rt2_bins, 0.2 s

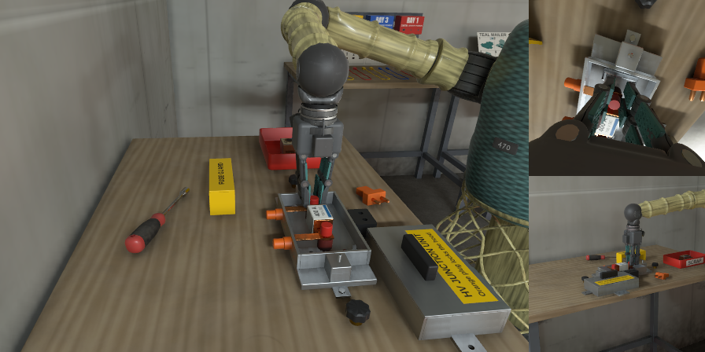R 749 -11 60, 1 2 -100, -95 32 0, 18. Base. Camera 1116 522 409, -40 -80 -44, -90 44 2

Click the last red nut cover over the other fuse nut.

0 128 128 124 128 128 128 234 128 128 128
